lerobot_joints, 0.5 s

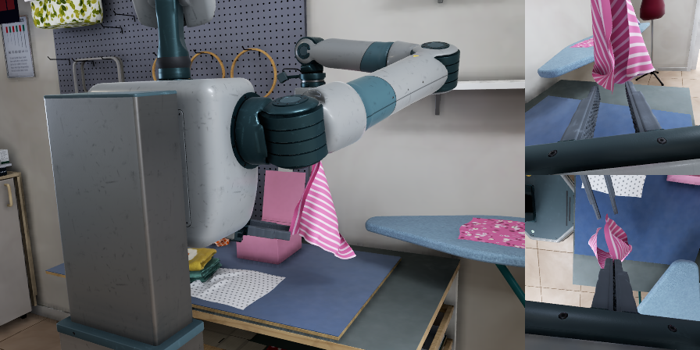R joints 104 25 -84 106 105 -98 -6, 540 -64 447, 0 -1 -100, 100 -2 0, 1. L joints 44 50 -84 120 130 6 -79, 512 15 210, 40 -90 -17, -91 -41 0, 41. Torso joints 739. Base. Camera -723 -638 657, 85 50 -20, 50 -87 -4
{"right_j1.pos": 103.5, "right_j2.pos": 24.7, "right_j3.pos": -83.6, "right_j4.pos": 105.5, "right_j5.pos": 104.9, "right_j6.pos": -98.3, "right_j7.pos": -6.4, "right_grip.pos": 1, "left_j1.pos": 43.8, "left_j2.pos": 50.3, "left_j3.pos": -84.1, "left_j4.pos": 119.7, "left_j5.pos": 129.5, "left_j6.pos": 6.0, "left_j7.pos": -79.3, "left_grip.pos": 32, "t1.pos": 738.7, "forward.pos": 0.0, "left.pos": 0.0, "turn_left.pos": 0.0}

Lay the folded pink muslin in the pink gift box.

{"right_j1.pos": 103.5, "right_j2.pos": 24.7, "right_j3.pos": -83.6, "right_j4.pos": 105.5, "right_j5.pos": 104.9, "right_j6.pos": -98.3, "right_j7.pos": -6.4, "right_grip.pos": 0, "left_j1.pos": 45.0, "left_j2.pos": 49.0, "left_j3.pos": -85.1, "left_j4.pos": 118.7, "left_j5.pos": 129.9, "left_j6.pos": 6.5, "left_j7.pos": -79.1, "left_grip.pos": 32, "t1.pos": 738.7, "forward.pos": 0.0, "left.pos": -0.1, "turn_left.pos": 0.0}
